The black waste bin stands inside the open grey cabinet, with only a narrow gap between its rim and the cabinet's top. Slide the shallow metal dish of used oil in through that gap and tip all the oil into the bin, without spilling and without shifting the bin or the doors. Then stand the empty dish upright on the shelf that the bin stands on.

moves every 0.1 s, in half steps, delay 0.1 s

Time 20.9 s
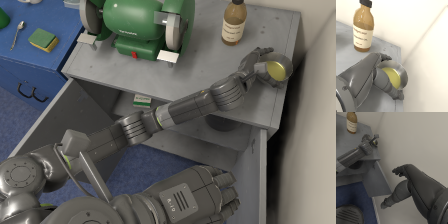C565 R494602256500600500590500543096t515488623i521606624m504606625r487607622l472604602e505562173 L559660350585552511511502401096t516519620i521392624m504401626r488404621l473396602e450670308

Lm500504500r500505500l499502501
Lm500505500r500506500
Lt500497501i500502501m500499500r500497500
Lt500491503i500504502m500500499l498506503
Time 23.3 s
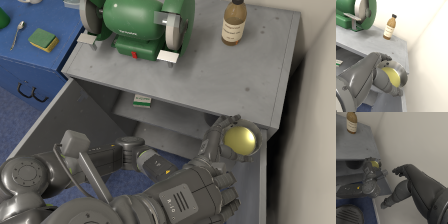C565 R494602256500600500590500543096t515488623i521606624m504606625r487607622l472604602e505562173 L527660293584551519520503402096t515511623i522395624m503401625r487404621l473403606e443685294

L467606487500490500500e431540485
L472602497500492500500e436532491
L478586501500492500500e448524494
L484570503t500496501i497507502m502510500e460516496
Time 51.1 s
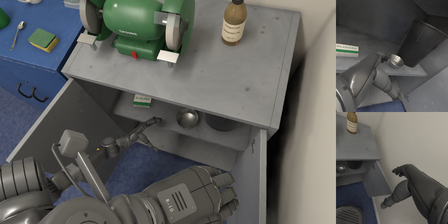C565 R494602256500600500590500543096t515488623i521606624m504606625r487607622l472604602e505562173 L457751329588544483478508403096t515519619i521387620m504387621r487387618l472389598e366696261

done
